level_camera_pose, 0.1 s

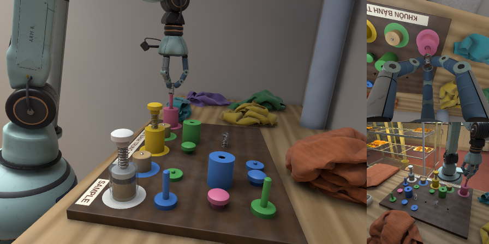R -32 130 809, 0 100 0, 48 0 87, 14, tips 0 -15 146, 14 7 146, -12 7 146. Base. Camera 297, 1 31 95, 100 -4 0
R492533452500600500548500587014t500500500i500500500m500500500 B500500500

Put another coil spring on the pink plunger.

R492536452500600500548500587000t500507497i490493495m510495494
